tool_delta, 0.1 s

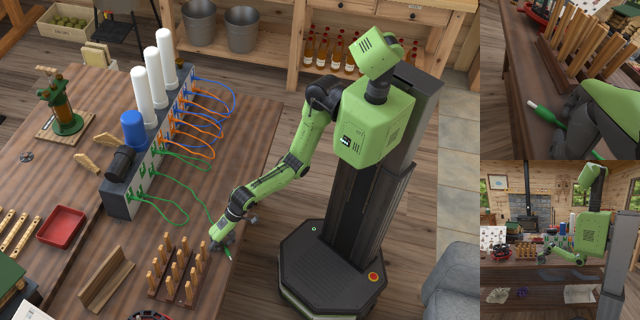R -59 1549 891, 5 100 -8, -86 0 -51, 11, tips 17 28 107, 18 66 108, 6 43 74, -10 40 66. Base. Camera 2345, 0 76 65, 100 0 0

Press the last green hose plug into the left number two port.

R507500503500501498501t500500500i500501500m500500500r500500500 B500500500
